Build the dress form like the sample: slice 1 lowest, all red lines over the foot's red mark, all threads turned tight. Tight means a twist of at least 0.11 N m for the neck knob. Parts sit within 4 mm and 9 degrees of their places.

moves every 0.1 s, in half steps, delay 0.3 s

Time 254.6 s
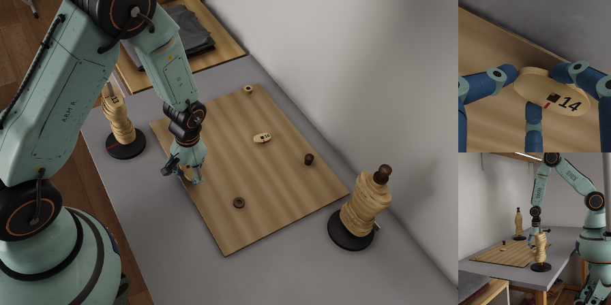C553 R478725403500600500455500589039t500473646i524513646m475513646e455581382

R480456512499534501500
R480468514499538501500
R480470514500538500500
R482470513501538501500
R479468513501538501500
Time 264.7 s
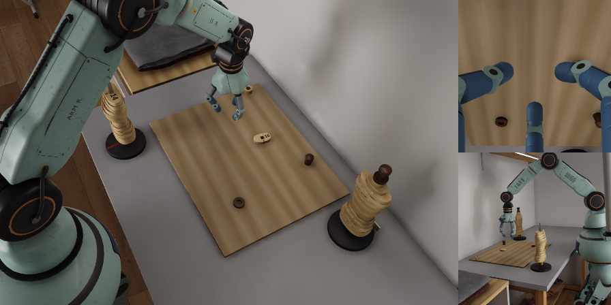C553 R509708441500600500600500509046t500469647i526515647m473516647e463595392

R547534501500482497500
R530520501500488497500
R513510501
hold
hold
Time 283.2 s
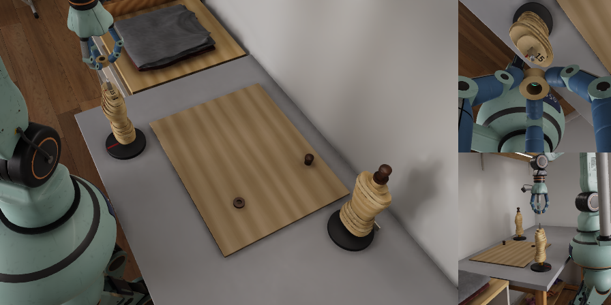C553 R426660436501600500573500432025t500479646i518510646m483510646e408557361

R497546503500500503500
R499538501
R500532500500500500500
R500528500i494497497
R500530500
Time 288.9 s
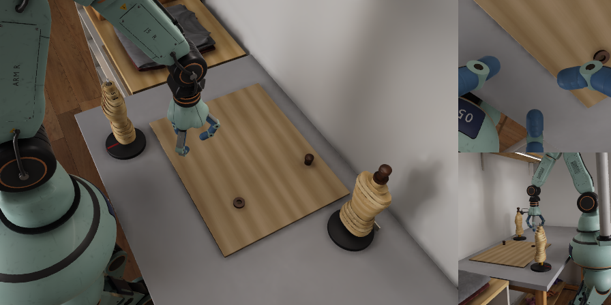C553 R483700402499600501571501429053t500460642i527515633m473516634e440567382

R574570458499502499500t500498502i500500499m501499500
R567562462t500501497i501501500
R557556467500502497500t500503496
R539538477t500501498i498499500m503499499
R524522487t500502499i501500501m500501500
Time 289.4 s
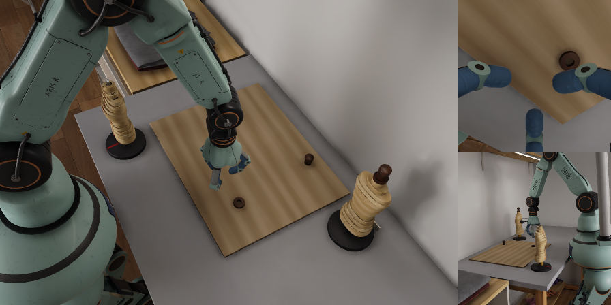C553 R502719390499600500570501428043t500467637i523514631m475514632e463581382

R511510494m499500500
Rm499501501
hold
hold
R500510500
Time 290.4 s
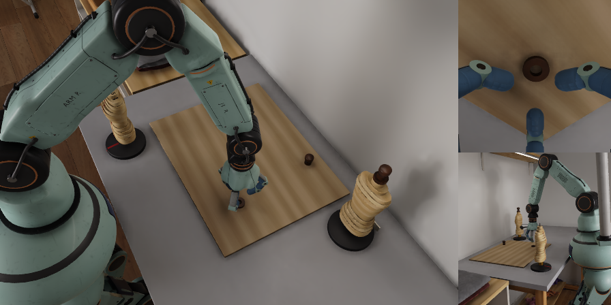C553 R510731386500600500569500428042t500471633i525514633m475515633e472590381

R500526500
R499518501
R500508500
hold
hold
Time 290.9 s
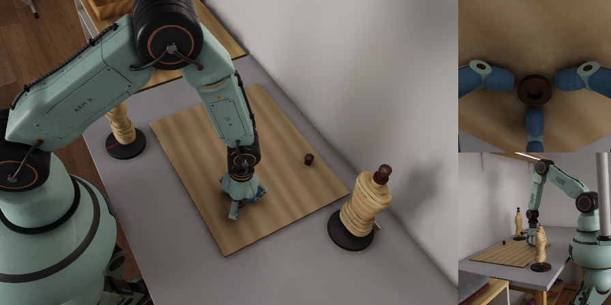C553 R511739386500600500569500428042t500471633i525514633m475515632e477596382

Rt500502500i498499500m501499500
R500504500t500504499i495498498m504497498
Ri495497498
R500502500t500503499m504497499
Rt500503499i498498499
Ri498499500m502499500
Rt500502500i498499500m502499500
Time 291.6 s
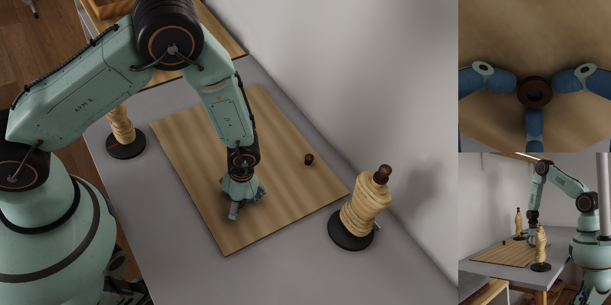C553 R510740386500600500569500428035t500474631i521512631m478512631e477596382

Rt500502500i498499500m502499500
Rt500502500m502499499
Rt500503500i497499499m503499499
hold
hold
R500500500i497498499m503498499
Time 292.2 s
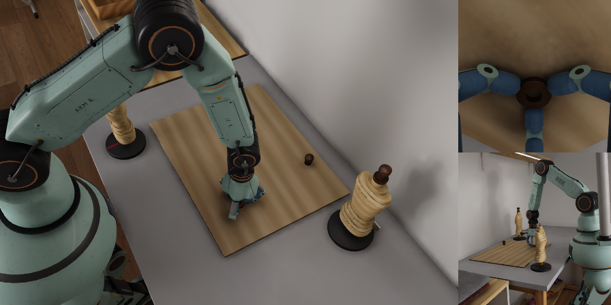C553 R511740386500600500569500428029t500477631i519511631m481511631e477596382

hold
R500500500
Rt500502499
hold
R500498500
R500488500
R500476500
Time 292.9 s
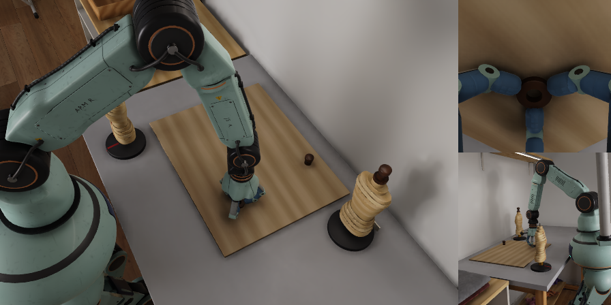C553 R511740386500600500569500428028t500478632i518511631m481511631e477596382

R500452500
R496428501
R482412510
R465406519
R447416532499498501500
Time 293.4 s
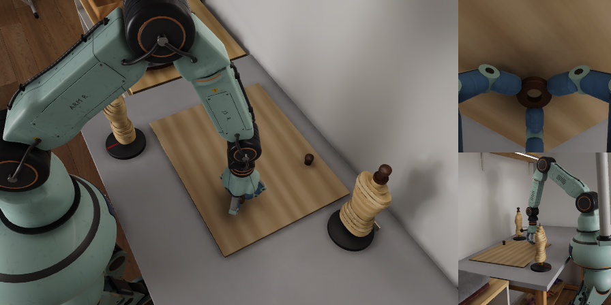C553 R510727386500600501569500428028t500478632i518511631m481511631e471588381

R431428542
R423434545
R419436546500498500500
R421440546
R420438548
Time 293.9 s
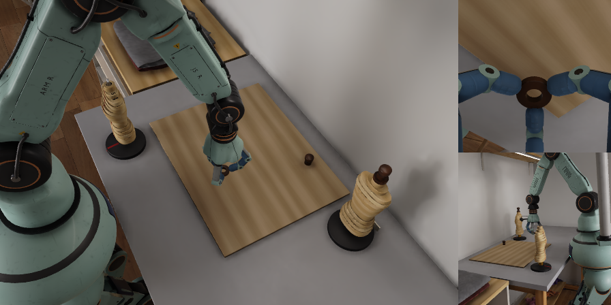C553 R493706396501600500570499429028t500478632i518511631m481511631e449571382

R421440546500498503500
R421440546
R420438548501498501500
R420436551
R420438548
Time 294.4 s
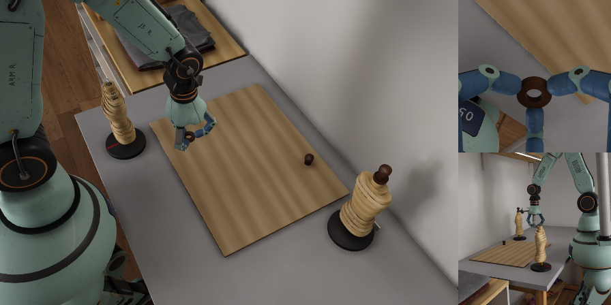C553 R474691408501600499572499430028t500478632i518511631m481511631e426561378

R420438548500498503500
R417442551
R416450552501498504500
R412462554
R409472557501498501500
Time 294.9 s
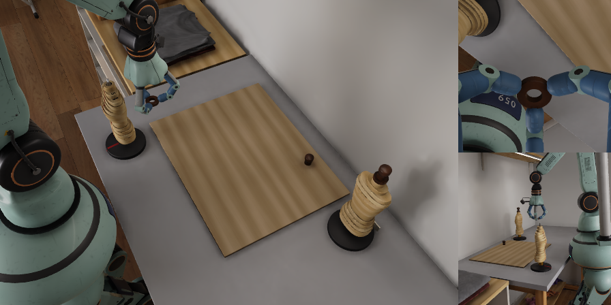C553 R452674421501600499573499431028t500478632i518511631m481511631e409557367

R416482552501498501500
R430488543
R451492533
R471496522
R485500510
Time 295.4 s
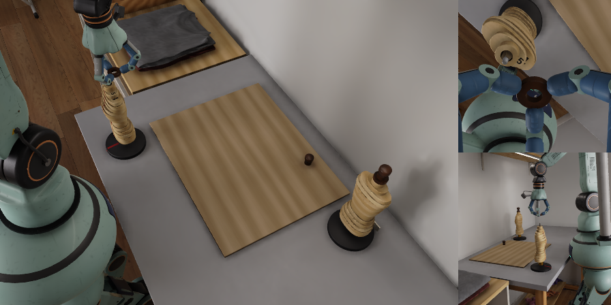C553 R430667434501600500574499432028t500478632i518511631m481511631e409557363

hold
hold
hold
R501510501
R501524501
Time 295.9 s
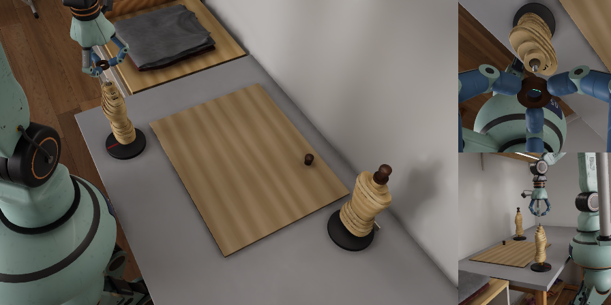C553 R426666437500600500574500432028t500478632i518511631m481511631e409557365

R501536501
R500542500
R500540500
R500536500501498501500t500503499i497499499m502499500
R500530500
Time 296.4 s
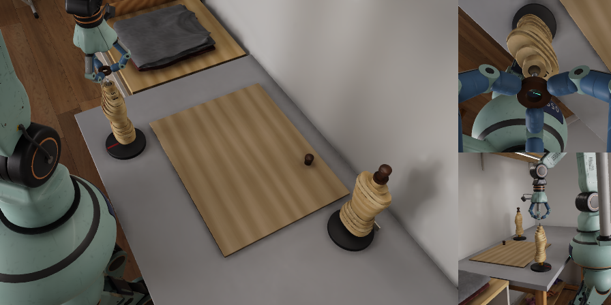C553 R426673437500600500574500432028t500478632i518511631m481511631e410558369

R500522500500500500500t500502499i498499500
R500512500t500500499i499499500m501499500
R500504500t500498500i501500500m499500499
Rt500496500i503501499m497501499
Rt500496500i504502499m497502499
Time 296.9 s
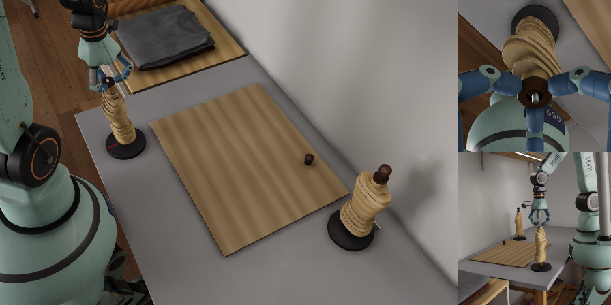C553 R426680437500600500574500433028t500478631i518511632m481511632e412558374

hold
Rt500497501i503501501m498501501
Ri502501501
Rm499501501
R500490500i501501501m499501501
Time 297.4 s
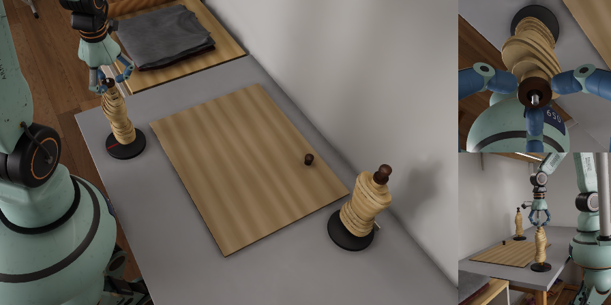C553 R426680437500600500574500433037t500473632i523513631m477513631e412558374

R500476500
R501454499
R501436499
R500428500
R499430499
R499448499
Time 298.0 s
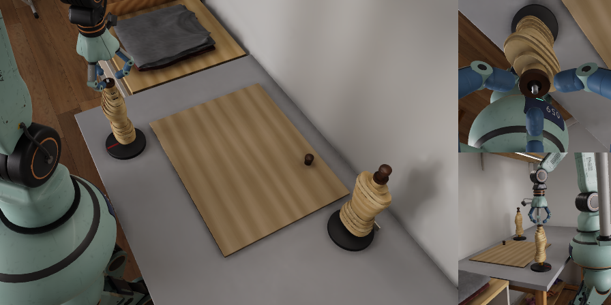C553 R426673437500600500574500433040t500472633i524514632m476514633e410558368

R500468500
R501486501
hold
hold
hold
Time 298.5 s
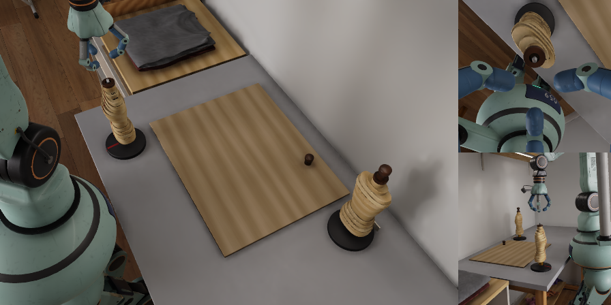C553 R426659437500600500574500433040t500472633i524514632m476514633e408557361

Rt500498502i502501502m498501502
Rt500487509i512507510m488507510
Rt500467516i529517516m471517516
Rt500456512i539522512m461522512
Rt500460504i535520504m465520504
Ri522512498m478512498
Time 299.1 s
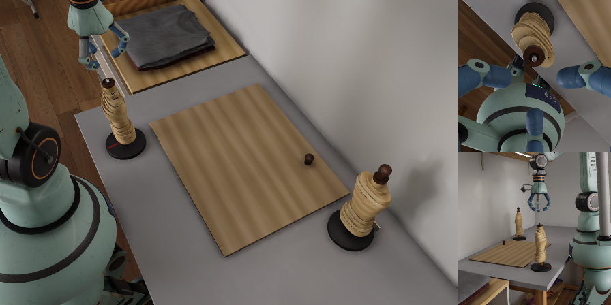C553 R426659437500600500574500433066t500459642i535520642m465521643e408557361

Rt500489498i510506498
hold
Rt500499500
hold
R504502499500498500500t500513500i489494500m511494500
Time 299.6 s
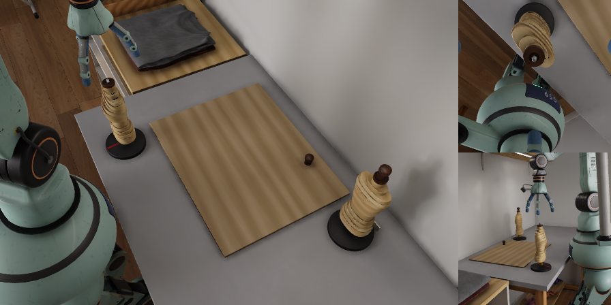C553 R426659437500600500574500433142t500418646i571541646m429540646e408557361

R513504498500494500500
R531508497500488500500t500511500i490494500m510494500
R552514495500480500500t500507500i491495500m510495500
R571522493500472497500t500506500i490494500m510494500
R583526492500466497500t500505500i490494500m510494500
R589528492499462499500t500506500i491494500m510494500
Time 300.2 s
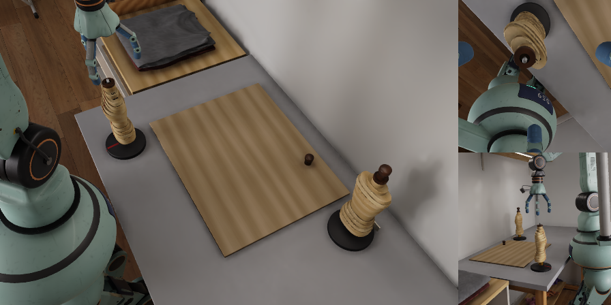C553 R432661436499600500580501440120t500432647i559534647m442533647e408557363

R593532490499460499500t500507500i490494500m510494500
R592534492501462499500t500508500i490494500m510494500
R590536490501462499500t500508500i490494500m510494500
R590538490500462497500t500509500i490494500m510494500
R589540492499462499500t500509500i489494500m511494500
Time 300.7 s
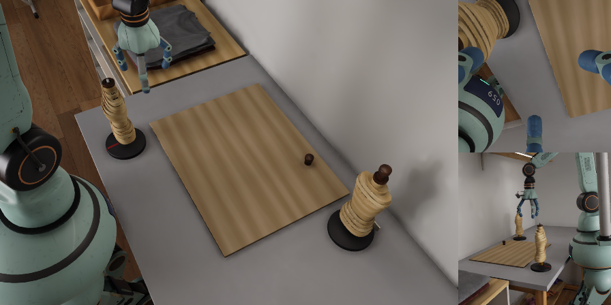C553 R456669433499600500596501471089t500442647i544525647m457524647e414559374

R586540492499462499500t500508500i489494500m511494500
R589542492500460497500t500511500i489494500m511494500
R588540490500462497500t500512500i489494500m510494500
R588542490500462497500t500512500i495497500m505497500
R586542492500460497500t500513500i495497500m504498500
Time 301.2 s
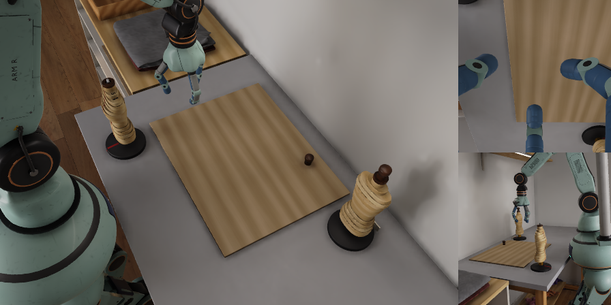C553 R483681430499600500599501510053t500458647i527516647m474515647e429564385

R588542493500460497500t500513500
R589542492499462499500t500503499i493496498m506497498
R588542490499462499500t500505500i499499500m501499500
R585542490500462497500
R586542492501462499500
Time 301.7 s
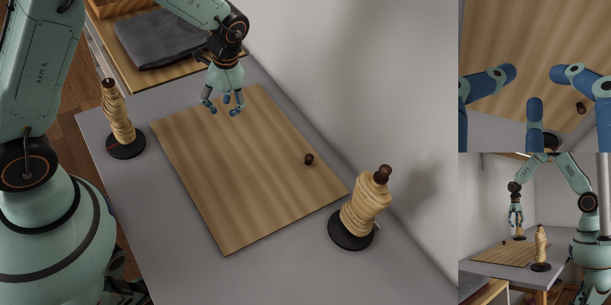C553 R505692428499600500591501542033t500474647i520512647m480512647e448574392

R586540492501462499500t500501500i501501500
R586542492500462497500
R585542490499462499500
R588542490499462499500
R588542490500462497500
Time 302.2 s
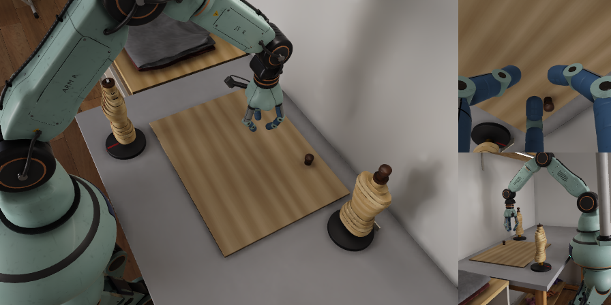C553 R530704424499600500567500574031t500476647i520512647m480511647e465588395

R586542492501462499500
R580540492501464499500
R572536492500468497500
R555526495500476497500
R535516498499484499500
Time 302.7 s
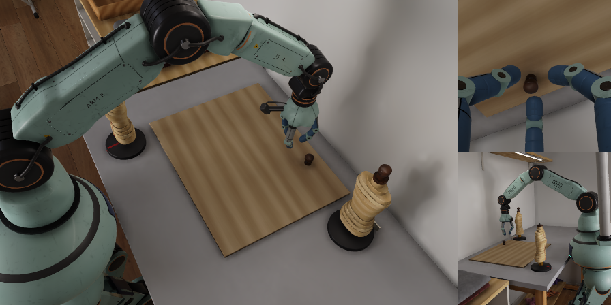C553 R552715422499600500540500592031t500476647i520512647m480511647e481609395

R518508498499492499500
hold
hold
hold
R503512503
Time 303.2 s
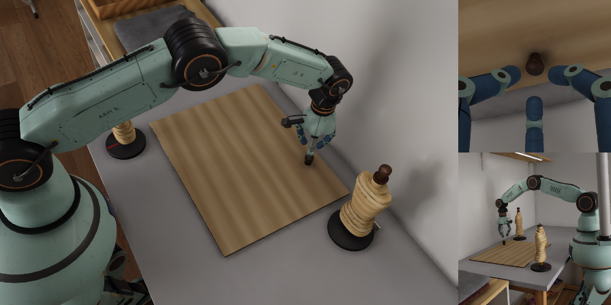C553 R560719421500600500527500596031t500476647i520512647m480511647e486620395

R506528506
R506548503
R506556503
R503548503
R501532501501500499500
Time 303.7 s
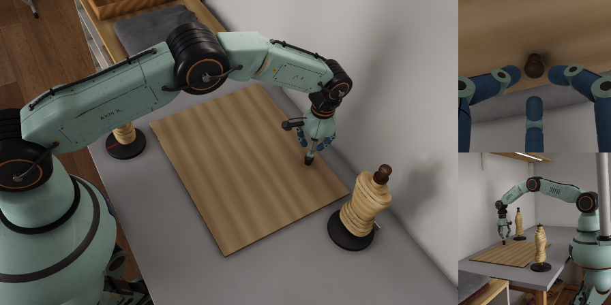C553 R561726421500600499528501596031t500476647i520512647m480511647e487624396

R500516500
hold
hold
Rt500506500i496497500m505497500
hold
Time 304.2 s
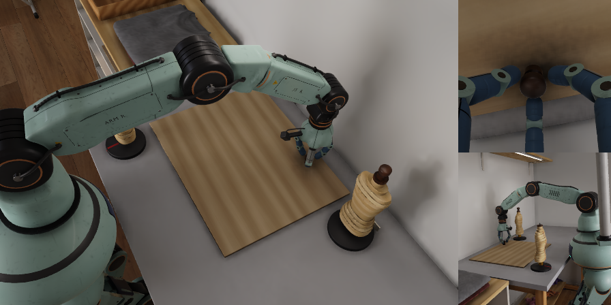C553 R562732422500600500528500596031t500476647i520512647m480511647e489629396

Rt500506500i496497500m505497500
Rt500505500i495498500m505497500
Rt500504498i496498498m504498498
Rt500506496i492496495m509495495
Rt500509495i488493493m513493492
Rm512493493
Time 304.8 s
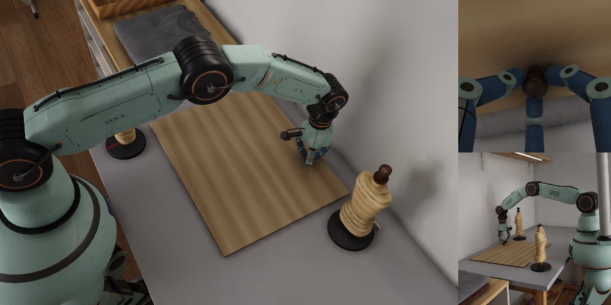C553 R562732422500600500528500596022t500482648i517510647m483509648e489629396

Ri489494495
Rm511494494
hold
hold
R500488500
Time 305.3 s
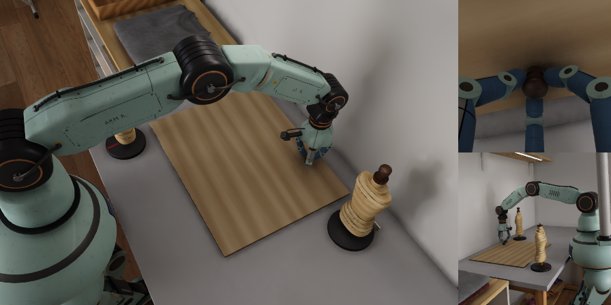C553 R562732422500600500528500596021t500482646i516509646m485509646e489629396

R500474500
R499452499
R496432499500498500500
R483414500500490500500
R466414503499480501500
R451432505499472501500
